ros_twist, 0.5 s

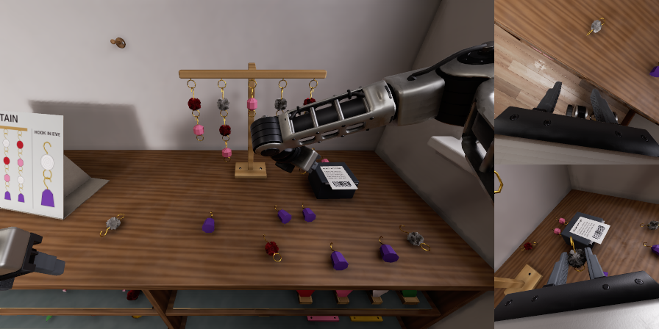R 481 -327 947, 28 -73 -62, -93 -36 0, 31. L 377 240 931, 34 0 -94, 0 -100 0, 56. Base. Head -19 35. Camera 123 -29 1247, 77 -27 -58, -33 -94 0

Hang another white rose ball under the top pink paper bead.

right_twist: {linear: {x: 0.125, y: 0.181, z: 0.070}, angular: {x: -0.56, y: -0.47, z: 1.21}}
right_gripper: {position: 0.028}
left_twist: {linear: {x: 0.000, y: 0.000, z: 0.000}, angular: {x: 0.00, y: 0.00, z: 0.00}}
left_gripper: {position: 0.056}
cmd_vel: {linear: {x: 0.000, y: 0.000}, angular: {z: 0.000}}
head: {pan: 0.00, tilt: 0.00}
